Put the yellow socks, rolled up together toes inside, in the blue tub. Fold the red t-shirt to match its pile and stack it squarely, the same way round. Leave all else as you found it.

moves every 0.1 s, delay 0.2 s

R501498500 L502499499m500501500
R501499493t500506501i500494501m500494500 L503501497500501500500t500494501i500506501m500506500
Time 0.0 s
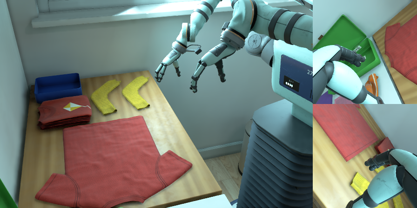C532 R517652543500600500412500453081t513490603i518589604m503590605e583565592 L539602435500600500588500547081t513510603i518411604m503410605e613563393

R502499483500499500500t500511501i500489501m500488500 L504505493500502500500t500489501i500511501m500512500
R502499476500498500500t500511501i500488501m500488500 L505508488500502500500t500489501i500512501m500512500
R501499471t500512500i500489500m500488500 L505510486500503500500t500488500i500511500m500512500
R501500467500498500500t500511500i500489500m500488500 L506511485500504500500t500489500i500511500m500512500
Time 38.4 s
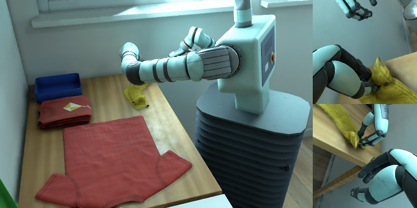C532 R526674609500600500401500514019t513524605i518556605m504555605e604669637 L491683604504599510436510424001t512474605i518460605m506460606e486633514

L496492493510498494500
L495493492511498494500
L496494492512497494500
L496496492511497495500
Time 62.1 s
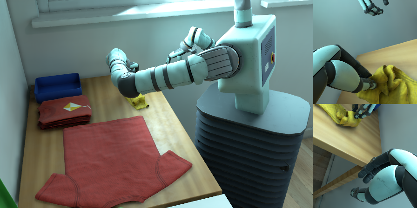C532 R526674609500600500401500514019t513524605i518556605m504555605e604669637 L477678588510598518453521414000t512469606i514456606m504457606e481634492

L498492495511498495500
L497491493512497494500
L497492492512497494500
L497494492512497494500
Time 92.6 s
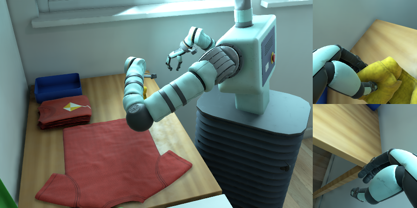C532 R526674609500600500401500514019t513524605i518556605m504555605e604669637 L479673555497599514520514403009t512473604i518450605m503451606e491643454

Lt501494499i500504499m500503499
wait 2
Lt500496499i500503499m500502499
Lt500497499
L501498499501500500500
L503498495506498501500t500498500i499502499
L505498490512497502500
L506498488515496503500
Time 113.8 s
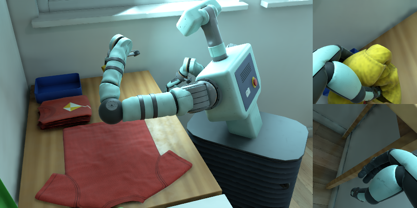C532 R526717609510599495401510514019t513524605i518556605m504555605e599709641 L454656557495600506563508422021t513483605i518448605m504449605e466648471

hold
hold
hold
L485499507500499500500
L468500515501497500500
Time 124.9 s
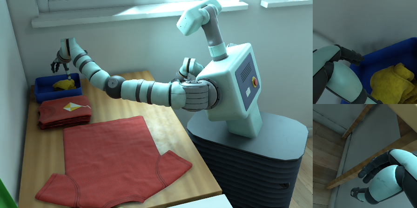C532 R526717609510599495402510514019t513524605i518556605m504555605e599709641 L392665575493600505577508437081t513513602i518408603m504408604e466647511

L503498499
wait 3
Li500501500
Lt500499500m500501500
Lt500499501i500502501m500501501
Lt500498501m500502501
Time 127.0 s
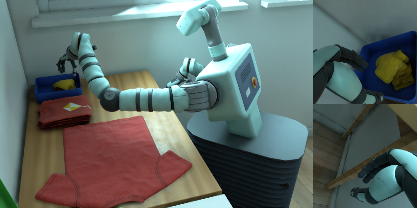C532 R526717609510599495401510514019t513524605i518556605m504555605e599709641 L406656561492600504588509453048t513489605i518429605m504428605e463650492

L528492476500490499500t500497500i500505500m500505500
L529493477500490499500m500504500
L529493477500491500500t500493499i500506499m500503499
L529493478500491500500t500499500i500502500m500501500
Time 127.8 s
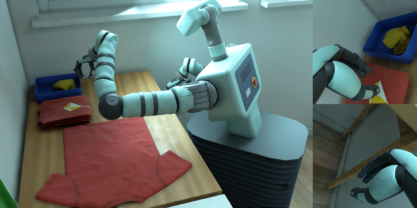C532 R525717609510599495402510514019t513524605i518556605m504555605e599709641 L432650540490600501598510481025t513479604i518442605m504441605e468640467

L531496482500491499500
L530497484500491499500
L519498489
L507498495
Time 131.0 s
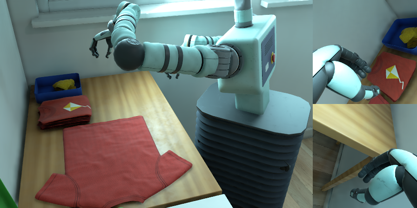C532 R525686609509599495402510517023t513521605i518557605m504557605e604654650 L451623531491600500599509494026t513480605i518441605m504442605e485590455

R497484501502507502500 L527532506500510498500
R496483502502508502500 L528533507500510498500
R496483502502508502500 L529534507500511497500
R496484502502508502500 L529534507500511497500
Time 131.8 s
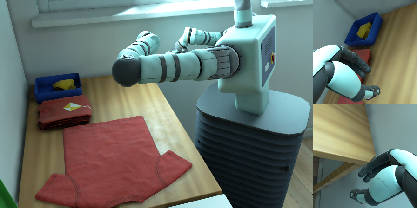C532 R521673611502600498408503539024t513521605i518558605m504557605e595650651 L474652538497600501593503464026t513480605i518441605m504442605e482603455

R498490500501505501500 L517519504499506498500
R499494500 L510510502500504499500
R501497500501501500500
L501498500500500500500
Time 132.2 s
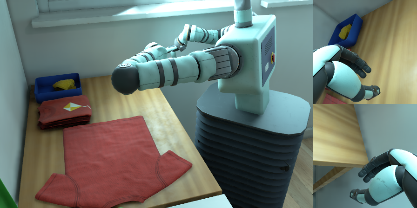C532 R519669612500600500412500547024t513521605i518558605m504557605e591648651 L483664540500600500588500453026t513480605i518441605m504442605e481611458

hold
hold
hold
hold
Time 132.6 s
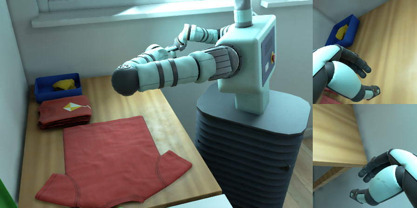C532 R519668612500600501412499548024t513521605i518558605m504557605e590647651 L484665540500600500588500452026t513480605i518441605m504442605e481611458

L500498500
hold
L500498500
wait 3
B500500502
B498500510
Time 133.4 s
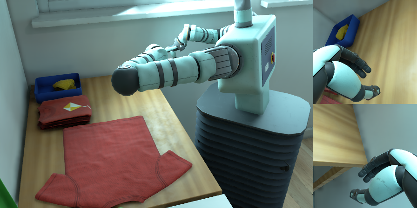C532 R519668612500600501412499548024t513521605i518558605m504557605e590647651 L483664540500600500588500452026t513480605i518441605m504442605e481611458

B496501522
B495501533
B493501542
B491502552
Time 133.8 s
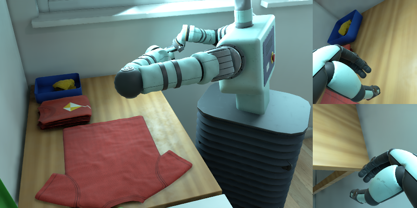C532 R516668608500600500410500544024t513521605i518558605m504557605e586647650 L484664535500600500590500456026t513480605i518441605m504442605e484611453

B490502560
B489502566
B488502572
B488502575
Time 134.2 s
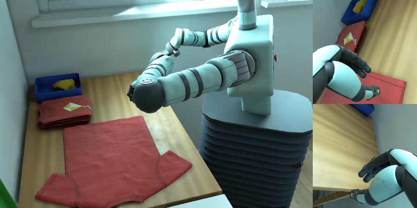C532 R507668590500600501404499528024t513521605i518558605m504557605e570647644 L487664512500600500596500472026t513480605i518441605m504442605e500611434

B488501577
B487501577
B487502576
B488502572
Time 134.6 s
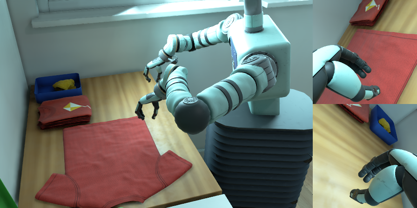C532 R499668563500600501400500505024t513521605i518558605m504557605e548647631 L497664483500600500600500494026t513480605i518441605m504442605e527611411

B489502566
B490502560
B492501553
B493501544
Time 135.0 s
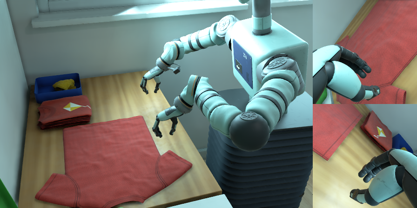C532 R498668535499600500402499482024t513521605i518558605m504557605e528647610 L515664457500600500598500518026t513480605i518441605m504442605e566611392

B495501534
B496501523
B498500511
hold
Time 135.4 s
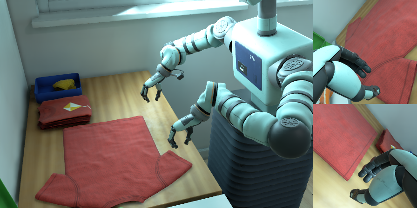C532 R499668522499600500404499471024t513521605i518558605m504557605e521647600 L525664446500600500596500529026t513480605i518441605m504442605e582611387

hold
hold
R501498500
hold
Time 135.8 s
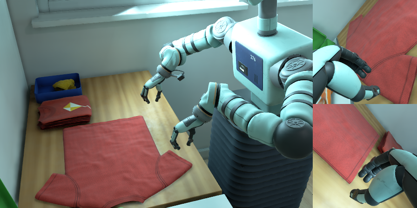C532 R499668522499600500404500471024t513521605i518558605m504557605e520647600 L525664446500600500596500529026t513480605i518441605m504442605e583611387

hold
hold
R488511496 L503515502
R475524492 L506531504
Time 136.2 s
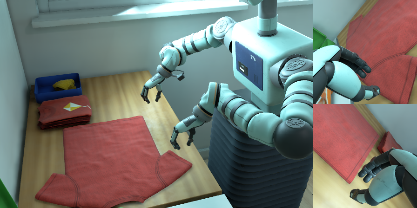C532 R499668522499600500404499471024t513521605i518558605m504557605e520647600 L525664446500600500596500529026t513480605i518441605m504442605e583611387

R473527492 L507534504
R477523493 L506529503500500501500
R484518495 L505523502
R490515497 L504518501
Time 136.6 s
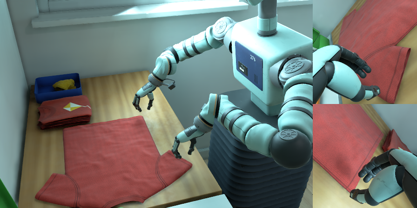C532 R489678519500600501404500471024t513521605i518558605m504557605e522652598 L527677447500600500596500529026t513480605i518441605m504442605e583619388

R495512498499500500500 L502513501
R499508500 L501509501
R501506501 L501507501
R501505500 L501505501
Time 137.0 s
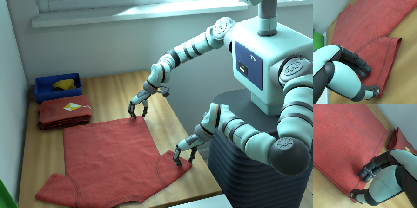C532 R485685517500600500404500471024t513521605i518558605m504557605e523654596 L528685448499600500596501529026t513480605i518441605m504442605e584626389

R501503500 L501503500
R501501500 L501501500
hold
R500500500 Lm500499500
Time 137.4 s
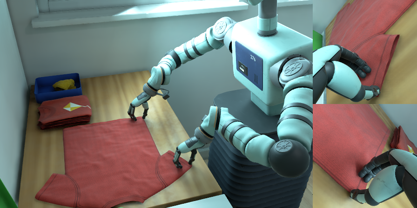C532 R485687517500600500404500471024t513521605i518558605m504557605e524655596 L528687448499600500596501529026t513480605i518441605m504442605e584628389

Rm499501501
Ri500500501
Rt500503500i500499501m500499501 L500501500t500497500i500503500m500502500
R498500500t500505500i500496500m500496500 L498501500t500495500i500505500m500504500
R496500499t500505500i500494500m500495500 L496501499m500504500
R495500499t500505500i500494500m500495500 L494501498t500495500i500505500m500504500
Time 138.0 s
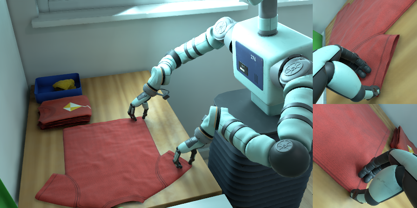C532 R485687517500600500404500471022t513522605i518556606m503556605e524655596 L528687448499600500596501529025t513480605i518442605m504442605e584628389

R495500499t500504500i500495500m500496500 L494501498t500495500i500505500m500504500
R496500499t500505500i500495500m500496500 L496501499t500495500i500505500m500504501
R497500499t500505500i500496500m500496501 L497501499t500494500i500505500m500504501
R498500500t500505500i500496501m500496501 L497501499t500494499i500505500m500504500
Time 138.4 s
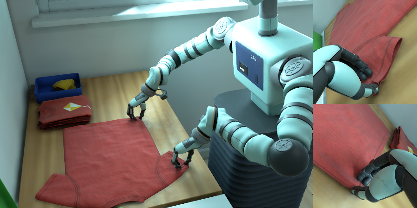C532 R483687516500600500404500471009t513527605i518548605m503549605e524655596 L526687447500600500596500529015t512476605i517449605m504448605e583627389

R499500500t500506500i500496501m500496501 L498501499t500493500i500505500m500505500
Rt500506499i500495499m500495500 Lt500494500i500505500m500505500
Rt500508499i500494498m500495500 Lt500494500i500505500m500505500
Rt500504499m500494499 L500501500t500493499i500506499m500505500
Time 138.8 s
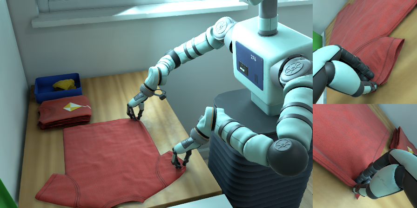C532 R482687516500600500404500471002t513530605i518544606m503545606e523655595 L525687447499600500596500529004t512471605i517454606m504453605e583627389

Rt500505498i500498499m500499499 Lt501492499i500506498m500505499
Rt501514496i499493498m500496498 Lt500497499m500506499
Rt502522492i498489495m501494497 Lt501492498m500503499
Rt503526489i498485493m501492496 Lt502484494i499506497m500505497
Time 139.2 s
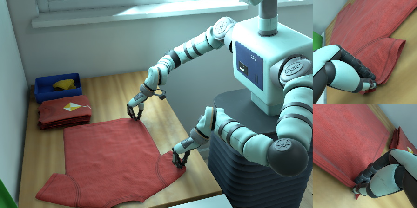C532 R482687516500600500404500471000t512530605i518542605m503542605e523655595 L525687447499600500596501529000t512468606i518461604m504457606e583627389

Lt503476490i498511495m500507495
Lt503476490
Lt503477490i498511495m501508496
Rt503524490
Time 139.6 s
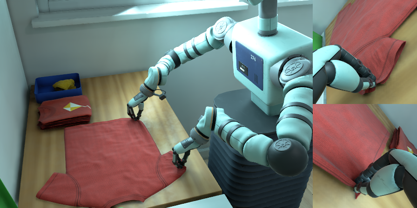C532 R482687516500600500404500471000t512532605i518543606m504542605e523655595 L525687447499600500596501529000t512466605i518462604m502457605e583627389

Lt504478490m502509496
hold
R500499500 L499497500
R500496500501500499500 L498493499
R499493500501500498500 L495487498
R499491499500500498500 L493483498e495486500
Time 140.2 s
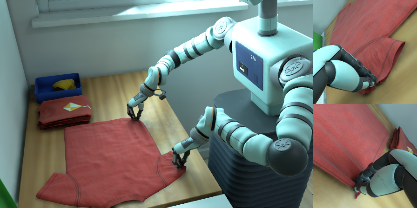C532 R482687516500600500404500471000t512533605i518543606m504542605e523654595 L524686447499600500596501529000t511465605i518463604m502457606e583627389

R498490499501500497500 L490480498500500499500
R496490499502500495500 L487476496500500498500
R494491499502500494500 L482474495501500497500
R493491498502500493500 L478473494501500496500
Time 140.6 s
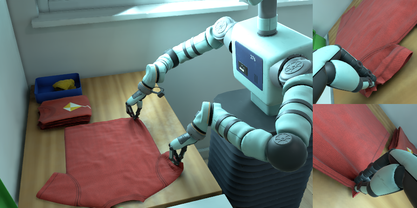C532 R481684516504600501404504471000t512533605i518543606m504542605e521653594 L521680446500600500596500529000t511465605i518463604m502457606e581622389

R492491498502500493500 L477474493501500496500
R492492498501500494500 L476477493501500497500
R492493498501501494500 L475480493501500497500
R492494498502500494500 L474481493501500497500
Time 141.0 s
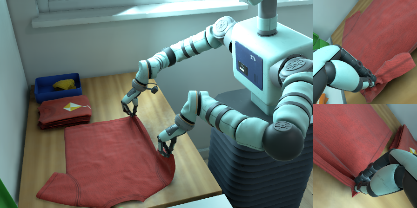C532 R478681515514599505405515471000t512533605i518543606m504542605e517649590 L512669443506600502595494529000t511465605i518463604m502457606e578614390

R492495498502500495500 L472483492501500497500
R491495497502500495500 L471485492501500497500
R494496498501500496500 L479489494500500498500
R498498500 L491494497500500499500
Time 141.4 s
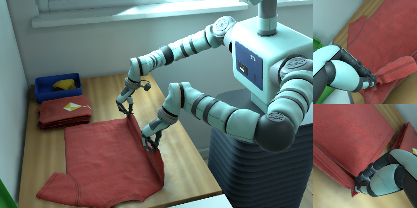C532 R474679514523597507407524472000t512534605i518543606m504542605e514645586 L500662439511599504595488529000t511465605i518463604m502457606e572610393

hold
L502498501500500501500
hold
hold
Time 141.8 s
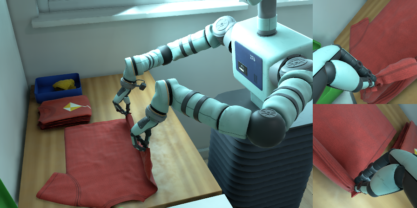C532 R472678513526596508408528472000t512534605i518543606m504542605e513644583 L494659438514599504595486529000t511465605i518463604m502457606e569610395

hold
L501499500
hold
R501499501
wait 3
